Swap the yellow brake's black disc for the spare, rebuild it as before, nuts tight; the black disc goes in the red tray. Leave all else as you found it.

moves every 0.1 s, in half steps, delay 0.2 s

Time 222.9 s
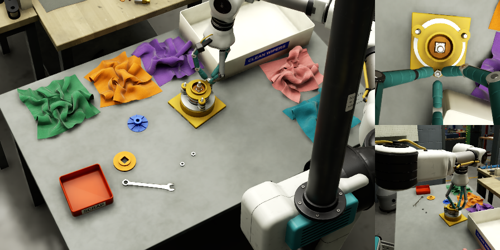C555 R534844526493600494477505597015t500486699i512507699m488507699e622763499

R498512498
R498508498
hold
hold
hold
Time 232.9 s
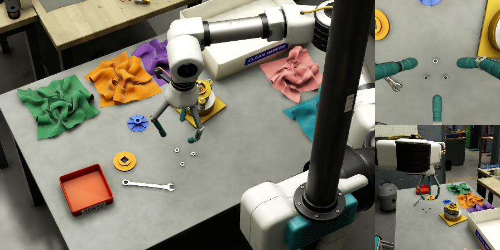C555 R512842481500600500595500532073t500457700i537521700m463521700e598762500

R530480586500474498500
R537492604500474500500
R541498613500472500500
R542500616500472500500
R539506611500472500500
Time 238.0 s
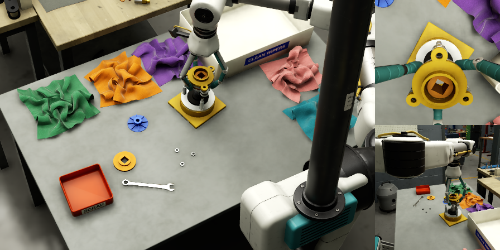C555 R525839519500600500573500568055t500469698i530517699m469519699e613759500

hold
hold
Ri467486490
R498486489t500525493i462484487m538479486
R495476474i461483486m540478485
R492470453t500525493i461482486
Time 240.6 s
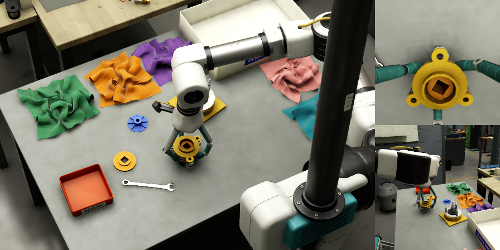C555 R517862474500600500573500568055t500470698i529518699m468519700e600771499

Re500504500
hold
hold
R500500498t500512497i479491495m521490495
Rt500501500i500500501m500500501
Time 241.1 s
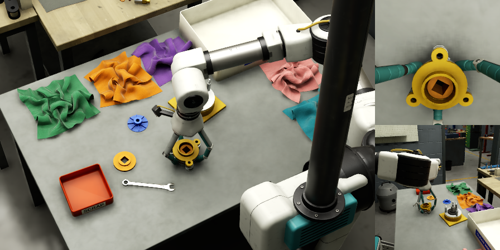C555 R516865474500600500573500568055t500470698i529518699m468519699e600773499

Rt500499500i501500500m499500500
R500500498t500499500i501501500m499501500
Rt500498500i501501500m499501500
Rt500498500i502501500m498501500
Rt500490500i508504500m493504500
Rt500488501i512506500m489506500
Rt500490501i512506500m489506500
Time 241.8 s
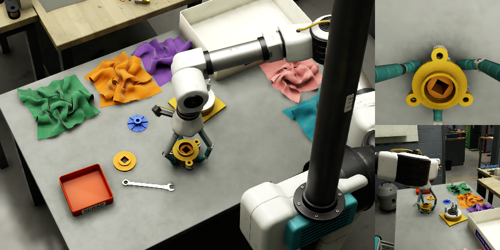C555 R516865474500600500573500568061t500466699i532520700m466520700e599773499

Ri508504500m492504500
Ri505502500m495502500
hold
Ri501500500m499500500
Ri497498500m503498500
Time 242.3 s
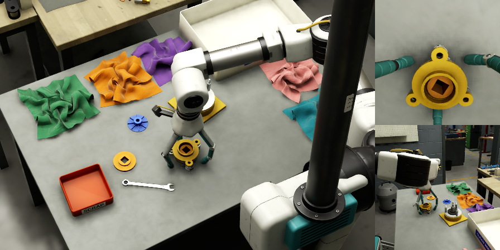C555 R516865474500600500573500568089t500453700i545526699m453527699e600773499

Ri496498500m504498500
Ri496498500
Rm504498500
Rt500509499i489493499m512493499
Rt500518497i478488497m522488497
Ri479488497m520488497
Rt500489501i510506501m492505501
R498496498t500484502i513508501m490507501
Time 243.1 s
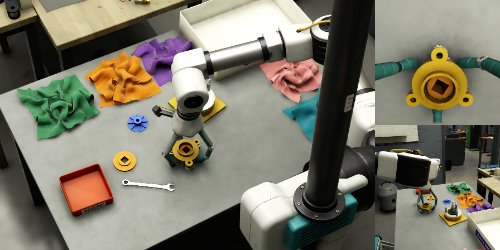C555 R517865474500600500573500568061t500464698i531518698m467519698e600773499

Ri514509502m489508502
Rt500498500i508506501m493505501
hold
Ri501501500m498501500
Rt500501500m499500500
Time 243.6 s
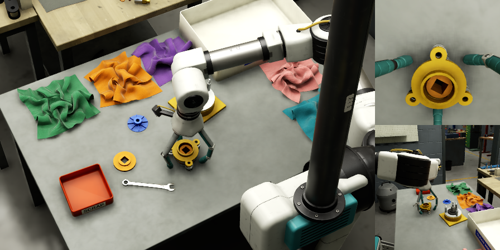C555 R516865474500600500573500568087t500452699i544526700m457525700e600773499

Ri499499500m500499500
R498496498i498499500m501499500
R498480498i497498500m501498500
R498458498i496498500m502498500
R500432498m503498499
R500412498t500503500
R500392502t500504500i496497500m504498500
R502380509t500507499i491494498m509495499
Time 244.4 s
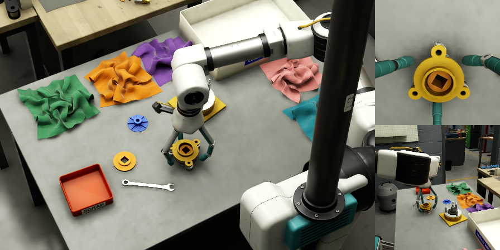C555 R517860474500600500573500568083t500453699i541524700m458524700e600770499

R505390524t500501500i499499499m502499500
R508412541i501500500
R514446568m498502501
R519472592
R524488614e541490501
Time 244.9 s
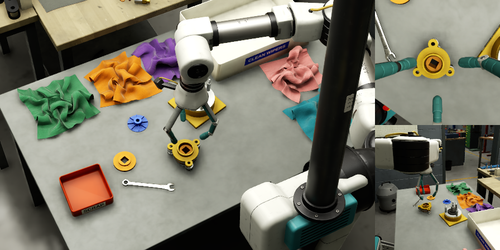C555 R517839478499600500573500568073t500457699i537521699m463521699e603759500

R526496626
R528498633
R527502631
R524514614
R520528588
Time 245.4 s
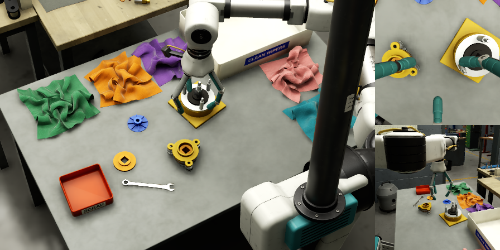C555 R522835500500600499573501568074t500457699i538521699m463522700e611757501

R512554556
R506574530
R502584511
R500578502
R500558498
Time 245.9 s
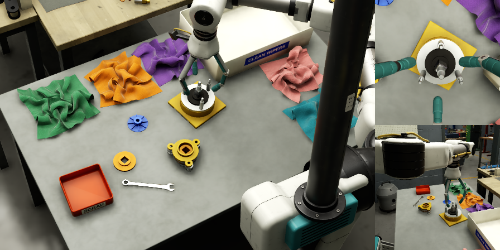C555 R526843518500600499573501568074t500457699i538521699m463522700e613761500

R501540496
hold
R498508498
hold
hold
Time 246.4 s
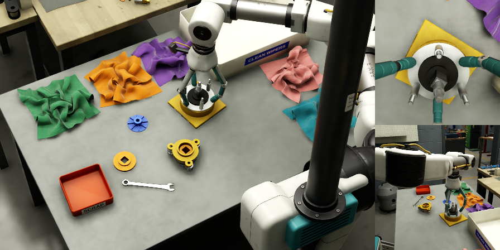C555 R526855519500600500573500568073t500457699i538521699m463522699e612767500

hold
Rt500503500i498499500m502498500
Rt500505500i496498500m504497500
Rt500505500
Rt500505500i496498500m504498500
Rt500505500i496498500m504498500
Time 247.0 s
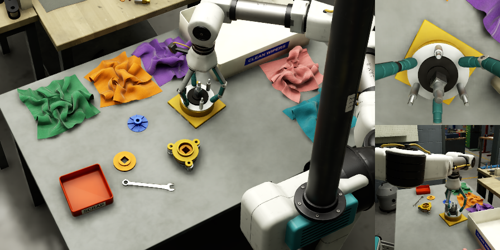C555 R526855519500600500573500568070t500460699i536521699m463521699e611767500

Rt500505500i496498500m504498500
Rt500505500i496498500m504498500
Rt500499500i496498500m504498500
Ri501500500m504498500
Rm500500501
Rt500506499i495497499m505498499
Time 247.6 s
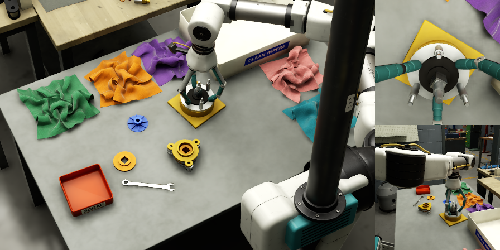C555 R526855519500600500573500568060t500465699i532518699m468518699e611767500

Rt500508499i492496499m507496499
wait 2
R501490496t500505499
R501480496
R500468498
R500462498
R500456498
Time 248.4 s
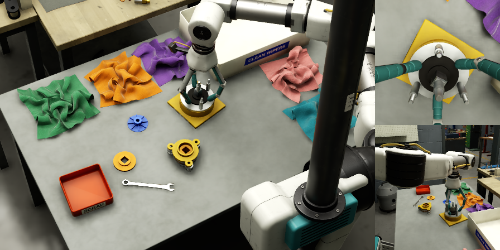C555 R526854519500600500573500568057t500467699i531518699m470518699e612767500

R498454498t500505500i495497500m504498500
R498444498t500505500m504498500
R498448498t500501501i499500501m501499501
R498464498t500502501i498499501m502499501
Rt500503501m502499501
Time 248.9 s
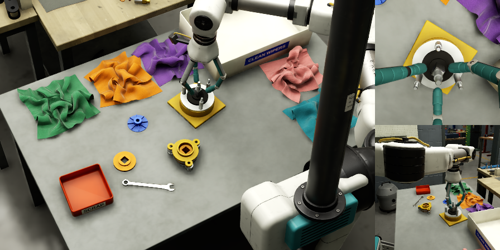C555 R526845519500600500573500568037t500475698i522512698m478513698e613763500

Rt500504500i497498500m503498500
Rt500505500i496498500m504498500
Rt500505500m504498500
Rt500504500i497498500m504498500
R500494498t500493500i505503500m495502500
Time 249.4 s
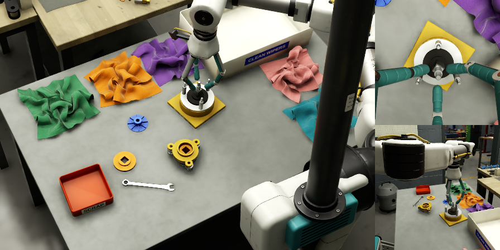C555 R526842519500600500573500568028t500481699i518511699m482511699e613761500

R500482498t500486500i510506500m489506500
R500468498t500486500i511506500m489507500
R500460498m493504500
R502464498
R502476498
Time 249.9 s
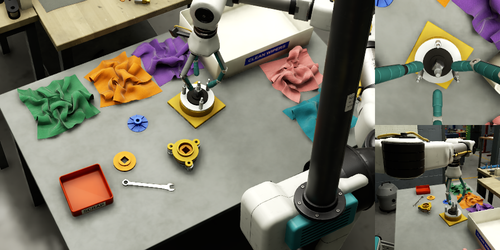C555 R526839519500600500573500568051t500468699i527516699m473516699e613760500

hold
hold
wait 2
Rt500493502i506503502m495503502
Rt500475504i522513504m479513504
Rt500455503i540523503m461523503
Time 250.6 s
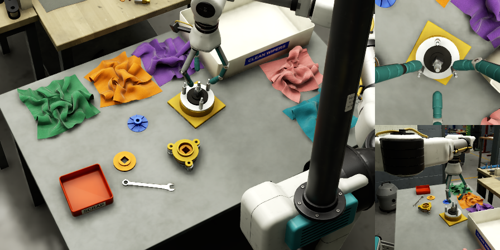C555 R526835519500600500573500568054t500467699i529516699m471517699e613758500

Rt500453498i544525498m456525498
Rt500466496i530518496m469517496
hold
hold
Rm499501499
